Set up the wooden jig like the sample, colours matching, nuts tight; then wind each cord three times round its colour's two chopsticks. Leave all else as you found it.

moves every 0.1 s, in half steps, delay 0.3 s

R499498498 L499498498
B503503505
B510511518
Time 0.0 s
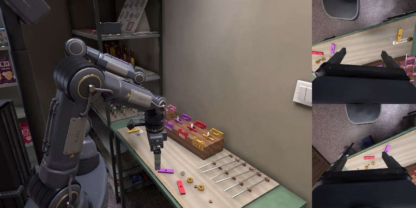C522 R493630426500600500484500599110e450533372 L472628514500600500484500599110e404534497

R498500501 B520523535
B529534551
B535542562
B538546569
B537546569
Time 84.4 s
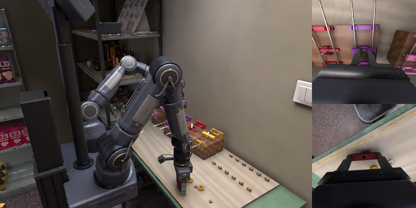C522 R520677438500600500486500599076e502543424 L528650559500600500451500587022e454564556

hold
R499488498 L499498498500500500510
R497472499
R497446507
R496426519500498500500 L497496499
R495422551500494500500 L498486501
R493432581500488500500 L498474501501502497505
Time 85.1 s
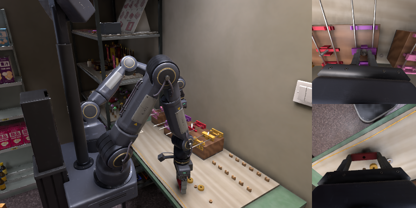C522 R520671438500600500486500599076e497540420 L528650559499600500451500587029e454564556

R493446607498486501500 L500458507501508497500
R494456623500484500500 L500450514500520500500
R499466627500482500500 L500466526500538500500
R508466629502482499500 L502490539500556500500
R520468626502482499500 L502510551500570500500
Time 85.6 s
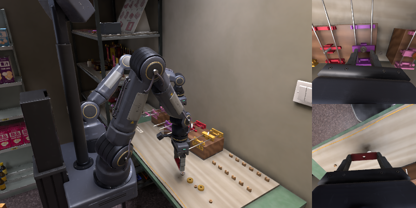C522 R519655459500600500477500597076e488535422 L528643561500600500456500590037e452562555

R530470626502482499500 L501518557500582500500e506542534
R541474621500482500500 L503522560500586500500e504548536
R550474620501482502500 L502522561500590500500
R556476616503484501500 L503522560502588499500
R558476615502484499500 L502522558502588499500
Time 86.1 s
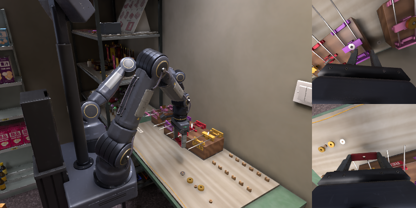C522 R525647492500600500461501592076e493540439 L529644573500600499517501598037e453570562

R557474613501484497500 L503520553502580499500
R556476612502484499500 L503524548500570500500
R547480594502486499500 L502538532500550500500
R537484576502488499500 L500556519500534500500
R523496547 L500562507502516499500
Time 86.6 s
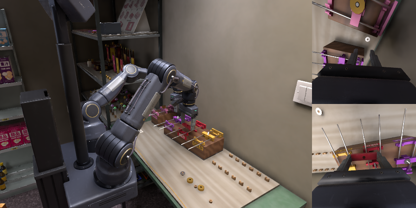C522 R539642522500600499448500585076e501554459 L530650588500600499578501563037e455580567

R514510525502496499500 L498558501
R505518508 L498540497
R501516502 L498524497
L499510498
R499502496
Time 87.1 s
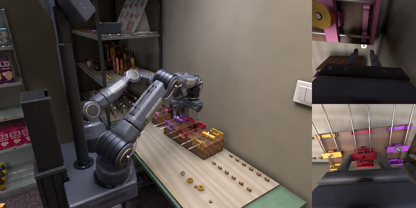C522 R545642534500600500443500582076e504565469 L530665591500600499587500550037e457588569

hold
hold
hold
hold
hold
hold
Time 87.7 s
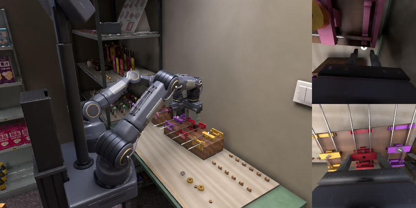C522 R545644534500600500443500582076e505565469 L530666591500600500587500550037e457588569

R499498496
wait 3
L498508497
R501500497 L498518497
R502502499500498500500 L498534497
R503504498 L498540497
R501506497 L498540497500502500500
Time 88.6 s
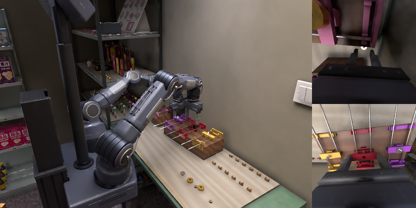C522 R546643534500600500443500582076e505565469 L530667591500600500587500550037e457589570

R501508497 L499530498
R499512498 L499518498
R499516498 L499508498
R499526498
R501530497 L499500498500500500463
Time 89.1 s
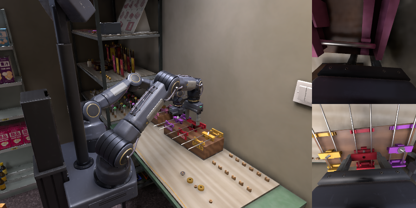C522 R546645534500600500442500582076e505566469 L530676591500600499587500549037e458594570

R501522497
R499518498
R499510498
hold
hold
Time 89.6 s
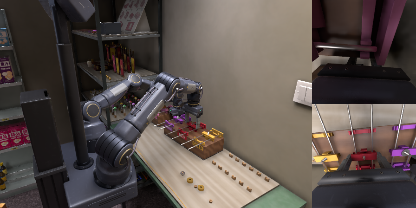C522 R546651534500600500442500582076e506568470 L530677591500600499587500549023e458594570

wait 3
R499498498500500500510 L499488498
L499472498
L501442497e494482499
R499496498 L501418497
R499486498 L499390498
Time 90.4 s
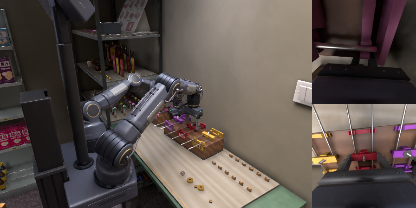C522 R546652534500600499442500582076e506568470 L530675591500600499587500549022e458593570

R498470494502500499460 L499376496500498500500
R494450483502500499460 L501380487500494500500
R489440464500500500460 L504398473500490500500
R481456434500502500460 L511432447501480502500
R473482403500504500472 L519462423501468502500
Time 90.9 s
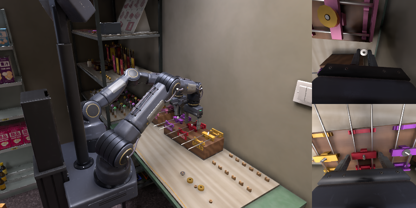C522 R546648533500600500442500582086e505565468 L530652591500600499587500550022e455581567

R465502380500506500500 L526484397501456502500
R460512369 L530494380500448500500
R458516363500504500500 L533498371500444500500e528484455
R456518364498506501500 L533500371500444500500e533492455
R458518363498506501500 L532500374500444500500
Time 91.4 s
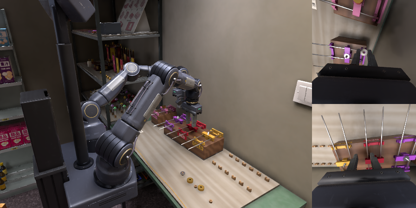C522 R539642508501600500445500583037e500548449 L536639570500600500567500574022e458572559

R458518365498506501500 L529498383500448500500
R460516369 L523498404499456498500
R460518380500504500500 L517500427499468498500
R470534410 L509512456500480500500
R478552438498502501500 L505520475500488500500
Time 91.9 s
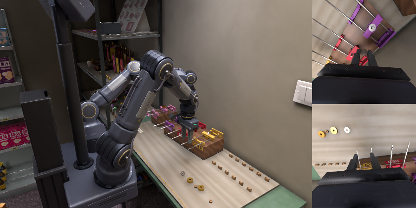C522 R530647477501600500449500586037e492537426 L543639542499600500530500595022e466570546

R489564469 L503524493
R495564489 L499518498
R497548499 L497510499
R497528499
R497510499
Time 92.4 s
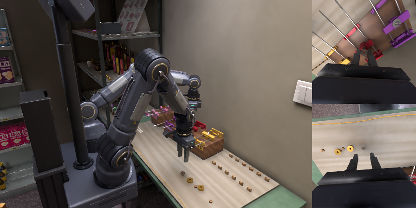C522 R524658460500600500450500587037e495538424 L546643533499600500517500599022e469571543

hold
hold
hold
hold
R498498501
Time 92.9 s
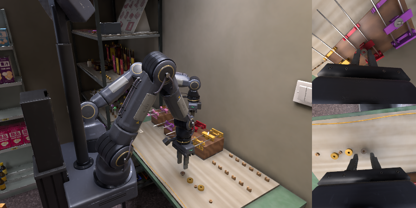C522 R524664460500600500450500587037e497540426 L546644533500600500517500599022e469571543

R499498503 L497498502
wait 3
R497508499 L497500499
R500520500500502500500 L497502499
R500536500 L498504501
R502544499 L500506500
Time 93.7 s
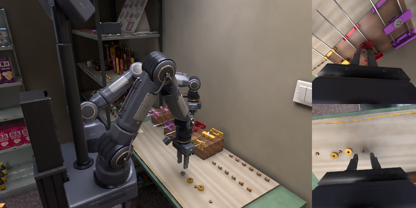C522 R524664460500600500450500587037e497540427 L546644534500600500517500599022e469571543

R499542498 L499506498
R499532498 L497508499
R497518499 L497512499
R497508499 L497518499
L497520499
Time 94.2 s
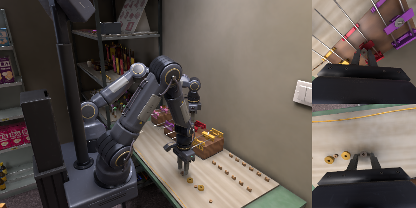C522 R525675460500600500451500587037e504545433 L546646534500600500517500599022e469572543

L497518499
hold
L497502499
hold
R500500500500500500463
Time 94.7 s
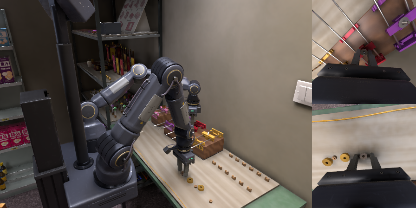C522 R525675460500600500451500587037e504545434 L546650534500600500517500599022e470573544

hold
hold
R497498499
hold
hold
hold
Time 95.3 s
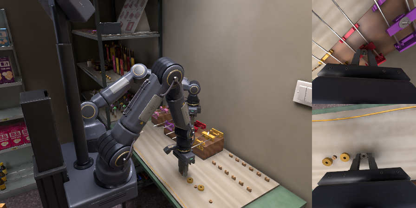C522 R525675460500600500451500587022e504546434 L546650534500600500517500599022e470573544

hold
R497486499 L497500499500500500510
R498470501
R500442507 L497498499
R505418518 L497496499
R511406546 L496486501
R518404575 L493476504501498497511
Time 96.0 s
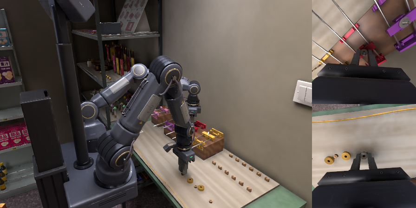C522 R525670461500600500451500587022e501542430 L546650534499600500517500599032e470573544

R523412595 L477472515501492497500
R526420602 L454478528500486500500
R520436590 L427488543500480500500e442462543
R516450573 L406498554500476500500
R510470548 L388504563500472500500
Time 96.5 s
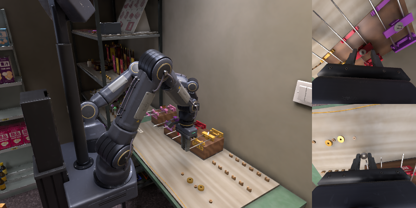C522 R530647479500600500451500587022e494538430 L541646536500600500512500599043e465568546

R509490528 L385504565500468500500
R515502516 L382506568500466500500
R525508517 L382506568498468501500
R551508527 L382506568498468501500
R575506542 L382504568501468502500
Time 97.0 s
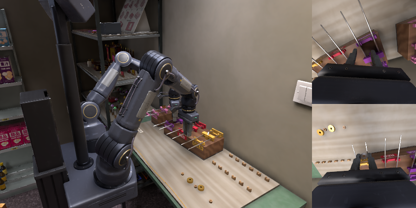C522 R534640491500600500451500587022e496541436 L514647552501600501486500599043e442555557

R594504553 L383504566501468502500
R602504558 L382506568500468500500e415476501
R589504549 L382506568500468500500
R567504537 L385504565500468500500
R541506523 L389504560500470500500
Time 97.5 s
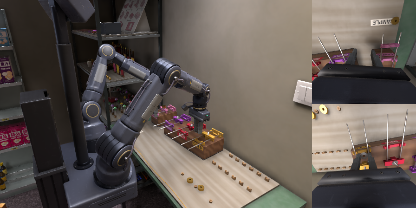C522 R553642502499600499451500587022e506552448 L484648570501600500459500591043e419547558

R518508510 L405510552500474500500
R506506501 L430528539499480503500
L454548525501488502500
L478562510501494502500
L492560503
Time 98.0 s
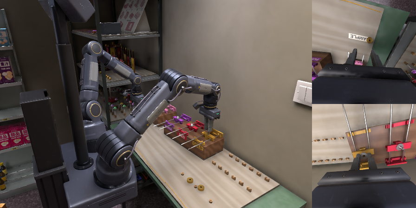C522 R563644508500600500451500587022e512561454 L459652585501600500438500578043e405543555

L499544498500500500500
L501526497
hold
hold
L499498498
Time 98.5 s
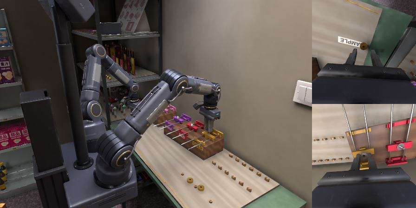C522 R564644508500600500451500587022e512561454 L456665586500600500436500577043e409548561

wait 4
R498500494 L501498497
hold
L499498496
hold
hold
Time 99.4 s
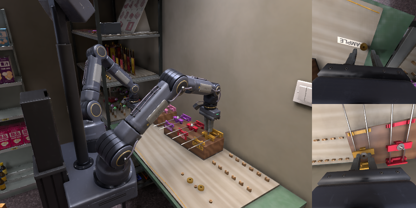C522 R563644508500600500451500587022e512560454 L456665586500600500436500577043e410548561

R502498499
R502500499
R502500499
R502500499
R503500498
R503504498
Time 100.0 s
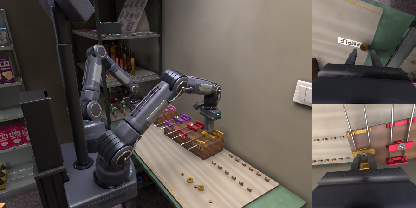C522 R564644508500600500451500587022e512561454 L456665586500600500436500577043e410548561

R503506498
R502508499
R501512497502500499500
R499516498
R501524497
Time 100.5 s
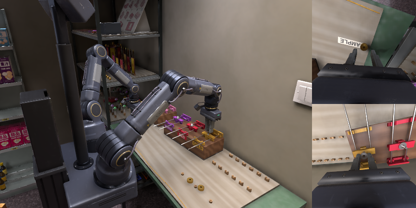C522 R565646508500600500451500587022e513562455 L456665586500600500436500577043e410548561

R501522497
R501512497
hold
hold
R501500497500500500510
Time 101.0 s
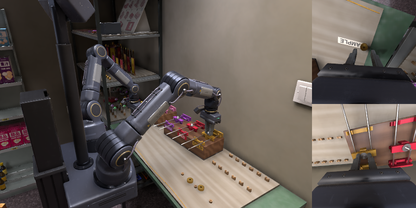C522 R565650508500600500451500587022e514563455 L456665586500600500436500577043e410548561

hold
hold
hold
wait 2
R499498498
R499488498
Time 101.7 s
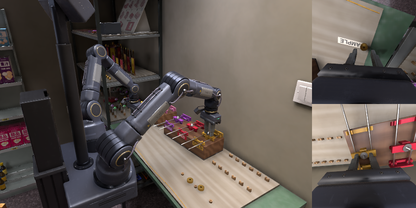C522 R565650508500600500451500587032e514563455 L456665586500600500436500577043e410548561

R498474497500498500511
R492458488500494500500
R485452474500490500500
R474468453502482499500
R464494433500474500500
R451516410500466500500
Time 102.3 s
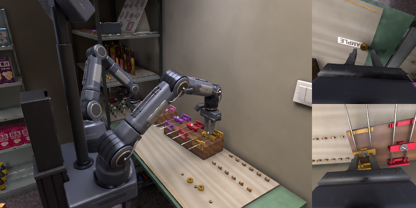C522 R563642505500600500446500584043e512559453 L456665586500600500436500577043e410548561

R444528400500460500500
R439534392500456500500
R438536390498456501500
R437536388498454501500
R438534390498454501500
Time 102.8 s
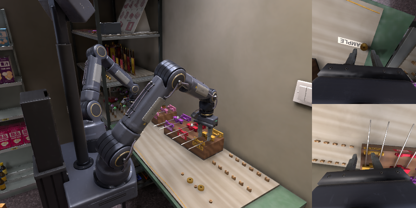C522 R550648482501600500422500562043e506547435 L456665586500600500436500577043e410548561

R440534393500456500500
R444532400501460502500
R450528413499466503500
R461524432498474501500
R475526459499482498500 L500498500
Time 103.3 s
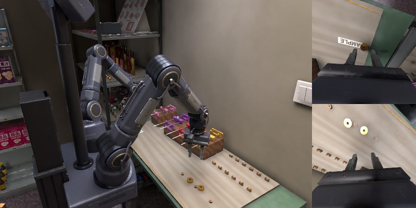C522 R536657455500600501404500528043e499541417 L456665586500600500436500577043e410548561

R487532477
R495530492
R498520497
R499510498
R499502498500500500500
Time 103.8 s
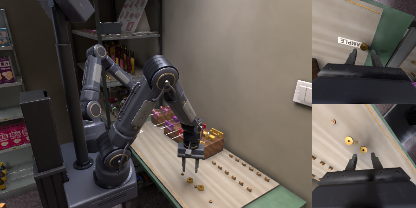C522 R531664447500600500402500518043e500542413 L456665586500600500436500577043e410548561

hold
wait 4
R500500500
hold
hold
hold
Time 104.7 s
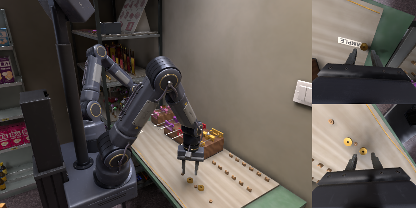C522 R531665447500600500402500518043e501542414 L456665586500600500436500577043e410548561

R499508498
R501518497
R501532497
R502542496
R501542497
R500532500
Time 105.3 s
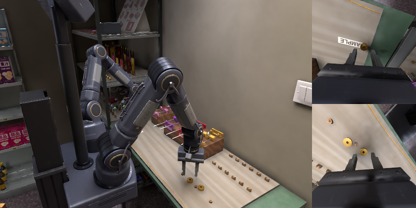C522 R532669447500600500402500518043e503544416 L456665586500600500436500577043e410548561

R500518500500500500500
R499508498
R499502498
hold
hold
